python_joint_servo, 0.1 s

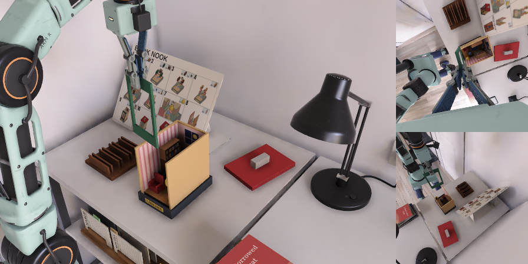R joints -14 1 11 75 0 104 -69, 364 158 397, -1 0 -100, 100 8 -1, 5. Torso joints 184. Base. Camera -19 -599 817, 48 67 -57, 80 -60 -3
arm.servo_j([-0.249, 0.016, 0.194, 1.310, 0.000, 1.821, -1.207])
arm.gripper.move(0.005)
torso.move(0.184)
base.move(0.000, 0.000, 0.000)

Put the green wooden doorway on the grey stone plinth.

arm.servo_j([-0.221, -0.020, 0.169, 1.380, 0.005, 1.787, -1.417])
arm.gripper.move(0.000)
